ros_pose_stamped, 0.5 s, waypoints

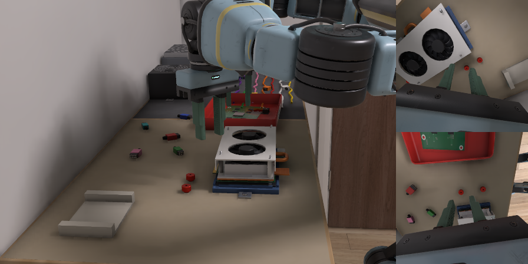R 488 -103 104, -1 -1 -100, -100 3 1, 33. L 553 133 109, -1 0 -100, 80 60 0, 33. Base. Camera 537 1070 409, 4 -95 -31, -100 -3 -4
right_pose: {position: {x: 0.4884, y: -0.1028, z: 0.1045}, orientation: {x: 0.697, y: -0.717, z: 0.001, w: 0.005}}
right_gripper: {position: 0.0331}
left_pose: {position: {x: 0.5529, y: 0.1334, z: 0.1086}, orientation: {x: -0.449, y: -0.894, z: 0.001, w: 0.003}}
left_gripper: {position: 0.0331}
base: {forward: 0.0000, left: 0.0000, turn_left: 0.000}

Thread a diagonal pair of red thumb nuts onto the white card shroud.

right_pose: {position: {x: 0.4933, y: -0.0947, z: 0.0669}, orientation: {x: 0.254, y: -0.967, z: 0.002, w: 0.001}}
left_pose: {position: {x: 0.6002, y: 0.1701, z: 0.0713}, orientation: {x: -0.756, y: -0.655, z: -0.002, w: 0.000}}
